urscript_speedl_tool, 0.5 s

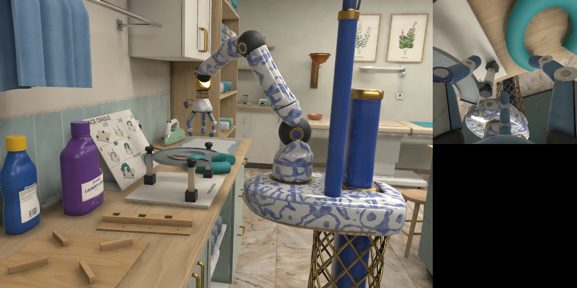R -57 260 1523, 0 100 0, 91 0 42, 84, tips 0 -50 147, 43 25 147, -43 25 147. Base. Camera 452, 0 20 98, 100 -2 0

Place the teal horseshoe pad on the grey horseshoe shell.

speedl(in_tool([0.000, 0.000, 0.000, 0.00, 0.00, 0.00]), a=5)
rq_move(104)
set_thumb([0.000, 0.000, 0.000])
set_index([0.000, 0.000, 0.000])
set_middle([0.000, 0.000, 0.000])
set_base([0.000, -0.035, 0.000])
